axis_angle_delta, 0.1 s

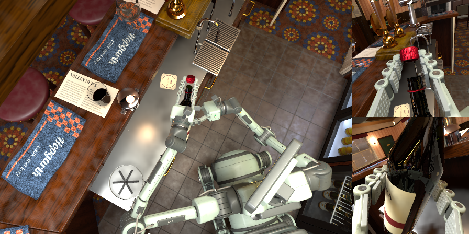R 464 263 243, 2 99 10, 81 5 -58, 71. L 553 210 389, 88 -47 -9, -47 -88 0, 31. Camera 225 349 1273, 23 -6 -97, -27 -96 -1

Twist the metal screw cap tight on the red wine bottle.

right position: 0.0 0.0 0.2; rotation: 0.67 0.74 0.01 0.4; gripper: 6.2
left position: -0.1 -0.1 -1.4; gripper: 2.5
